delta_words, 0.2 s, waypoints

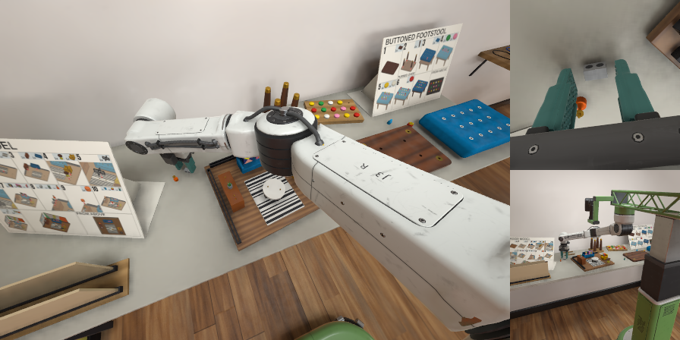R -248 527 350, 0 100 0, 97 0 -26, 41. Base. Head -20 57. Camera 559, 0 84 54, 100 0 0

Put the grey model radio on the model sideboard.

R right 1 down 14 tipaway 0 B500500500
